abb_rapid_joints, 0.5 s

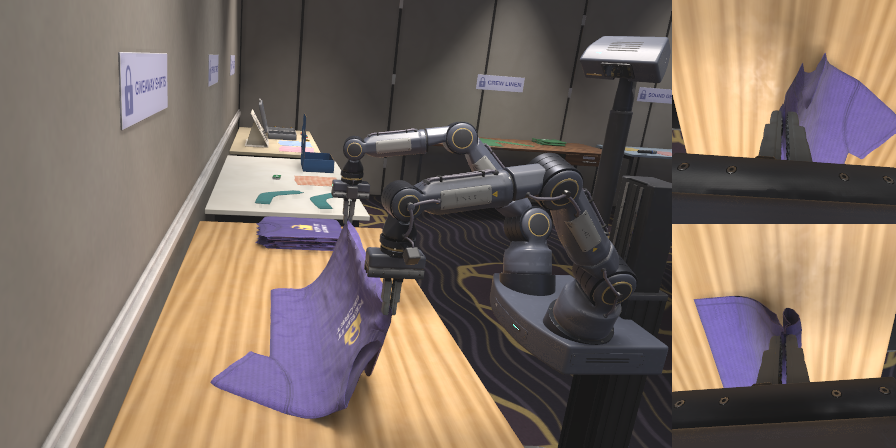R joints -6 42 -20 56 -6 80 82, 597 -306 252, 1 0 -100, -100 0 -1, 4. L joints 2 41 -7 55 -15 81 84, 597 325 251, 1 -1 -100, 100 0 1, 5. Torso joints 516. Base. Camera 855 1326 718, -13 -95 -28, -99 11 8
T_ROB_R: MoveAbsJ [-5.9,42.3,-20.0,56.2,-6.3,79.6,82.1], vmax, fine, tool0;
T_ROB_R: g_MoveTo 4.4;
T_ROB_L: MoveAbsJ [2.2,41.4,-7.1,54.9,-15.0,80.7,84.2], vmax, fine, tool0;
T_ROB_L: g_MoveTo 4.6;
Set_torso [516.2];
Set_base [0.0,0.0,0.0];

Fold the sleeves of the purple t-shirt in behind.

T_ROB_R: MoveAbsJ [-8.5,31.4,-21.3,78.6,-8.7,64.2,83.3], vmax, fine, tool0;
T_ROB_R: g_MoveTo 6.1;
T_ROB_L: MoveAbsJ [3.6,30.1,-6.0,77.6,-17.2,65.6,86.6], vmax, fine, tool0;
T_ROB_L: g_MoveTo 6.7;
Set_base [-0.2,-0.2,0.0];
